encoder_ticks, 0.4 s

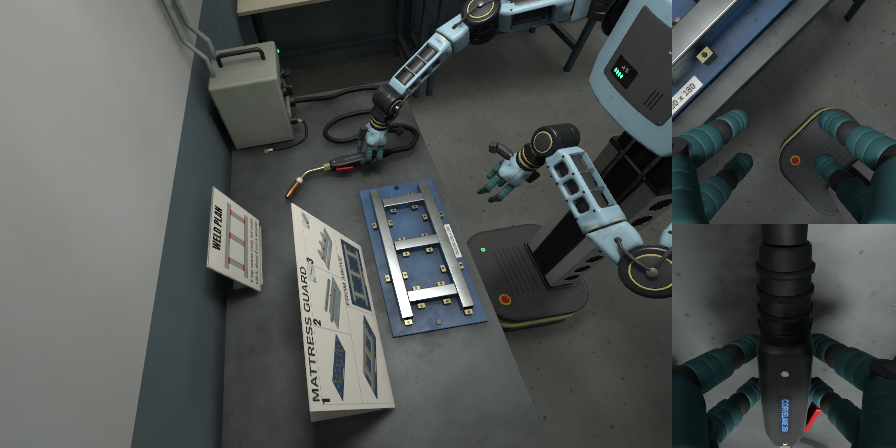R joints 77 27 -108 51 -94 49 116, 647 -255 844, 29 -1 -96, -6 100 -3, 29, tips 19 -22 130, 19 23 131, -19 23 130, -19 -22 131. L joints 38 30 -73 126 -146 89 -52, 346 -1 912, 24 -24 -94, -70 -72 0, 47, tips 18 32 131, 19 -32 131, -19 -32 131, -19 32 131. Torso joints 768. Base. Camera 784 523 1668, 0 -54 -84, -99 14 -9
2923,2360,814,2630,984,2601,3365,29,19,-22,130,19,23,131,-19,23,130,-19,-22,131,2484,2385,1218,3481,387,3057,1455,47,18,32,131,19,-32,131,-19,-32,131,-19,32,131,768,0,0,2048

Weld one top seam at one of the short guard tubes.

3094,2491,737,2940,840,2736,3418,14,19,9,114,19,-23,101,-19,-23,101,-19,23,101,2483,2386,1218,3482,386,3056,1456,48,19,32,131,19,-32,131,-19,-33,131,-19,33,131,768,0,0,2048
